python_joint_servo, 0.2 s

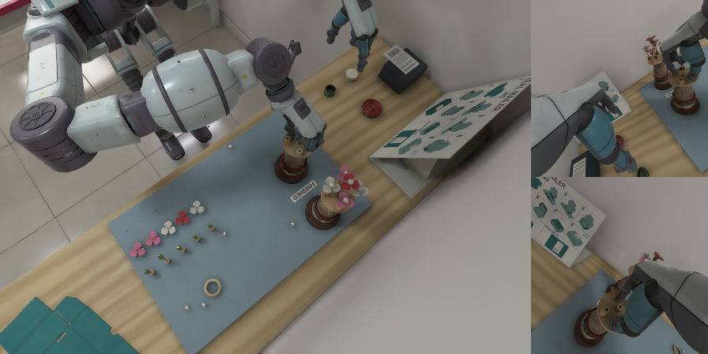R joints 143 20 -89 96 71 -81 69, 783 119 222, 1 -1 -100, 99 16 1, 24, tips 22 28 153, 22 90 154, 9 54 92. L joints 151 72 -86 115 84 -85 43, 678 361 294, 0 0 -100, -100 0 0, 68, tips 22 2 154, 21 -118 155, 9 -54 92. Torso joints 278. Base. Camera 1005 -210 949, -25 24 -94, 62 79 4
right.servo_j([2.494, 0.345, -1.559, 1.682, 1.247, -1.416, 1.211])
right.gripper.move(0.024)
right.move_thumb(0.022, 0.028, 0.153)
right.move_index(0.022, 0.090, 0.154)
right.move_middle(0.009, 0.054, 0.092)
left.servo_j([2.635, 1.261, -1.498, 2.010, 1.460, -1.483, 0.753])
left.gripper.move(0.068)
left.move_thumb(0.022, 0.002, 0.154)
left.move_index(0.021, -0.118, 0.155)
left.move_middle(0.009, -0.054, 0.092)
torso.move(0.278)
base.move(0.000, 0.000, 0.000)

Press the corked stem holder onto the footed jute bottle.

right.servo_j([2.484, 0.344, -1.565, 1.684, 1.236, -1.410, 1.215])
right.gripper.move(0.005)
right.move_thumb(0.022, 0.034, 0.152)
right.move_index(0.023, 0.085, 0.154)
right.move_middle(0.009, 0.054, 0.088)
left.servo_j([2.635, 1.260, -1.498, 2.008, 1.460, -1.482, 0.752])
left.move_middle(0.009, -0.054, 0.093)
